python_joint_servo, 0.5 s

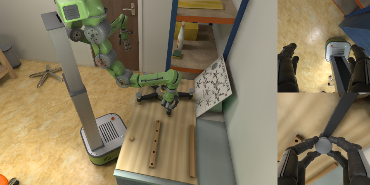R joints 47 7 20 85 123 144 69, 373 -510 102, 2 -1 -100, 99 12 1, 21, tips 20 -18 144, 18 19 145, -18 14 143, -18 -14 144. L joints 13 -30 71 68 124 142 -158, 425 277 141, 0 0 -100, 0 -100 0, 126, tips 18 74 147, 18 -74 147, -18 -74 147, -18 74 147. Torso joints 834. Base. Camera -160 -1105 991, 33 64 -70, 88 -48 -2
right.servo_j([0.820, 0.121, 0.354, 1.481, 2.145, 2.520, 1.205])
right.gripper.move(0.021)
right.move_thumb(0.020, -0.018, 0.144)
right.move_index(0.018, 0.019, 0.145)
right.move_middle(-0.018, 0.014, 0.143)
right.move_ring(-0.018, -0.014, 0.144)
left.servo_j([0.222, -0.515, 1.240, 1.195, 2.169, 2.484, -2.764])
left.gripper.move(0.126)
left.move_thumb(0.018, 0.074, 0.147)
left.move_index(0.018, -0.074, 0.147)
left.move_middle(-0.018, -0.074, 0.147)
left.move_ring(-0.018, 0.074, 0.147)
torso.move(0.834)
base.move(0.000, 0.000, 0.000)

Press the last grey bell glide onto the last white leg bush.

right.servo_j([0.818, 0.119, 0.359, 1.477, 2.135, 2.530, 1.199])
right.gripper.move(0.006)
right.move_thumb(0.018, 0.010, 0.130)
right.move_index(0.018, -0.022, 0.120)
right.move_middle(-0.018, -0.021, 0.121)
right.move_ring(-0.018, 0.023, 0.120)
left.servo_j([0.220, -0.516, 1.244, 1.194, 2.166, 2.488, -2.766])
